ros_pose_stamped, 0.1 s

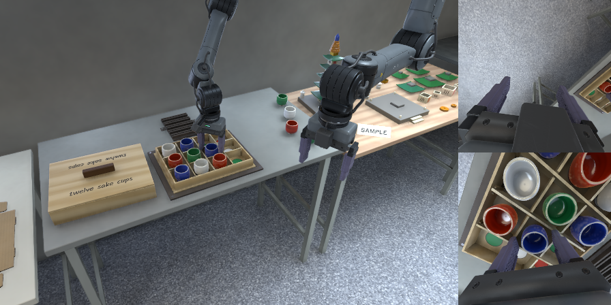R 316 -244 56, 0 0 -100, 34 -94 0, 66. L 415 207 268, 0 0 -100, 0 -100 0, 94. Base. Camera 1028 411 770, -62 -50 -61, -62 78 0
right_pose: {position: {x: 0.3160, y: -0.2435, z: 0.0561}, orientation: {x: 0.985, y: 0.173, z: 0.000, w: 0.002}}
right_gripper: {position: 0.0656}
left_pose: {position: {x: 0.4146, y: 0.2068, z: 0.2679}, orientation: {x: -1.000, y: 0.000, z: 0.000, w: 0.000}}
left_gripper: {position: 0.0940}
base: {forward: 0.0000, left: 0.0000, turn_left: 0.000}

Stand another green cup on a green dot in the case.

right_pose: {position: {x: 0.3135, y: -0.2418, z: 0.0741}, orientation: {x: 0.985, y: 0.172, z: 0.000, w: 0.002}}
left_pose: {position: {x: 0.4146, y: 0.2067, z: 0.2679}, orientation: {x: -1.000, y: 0.000, z: 0.000, w: 0.000}}
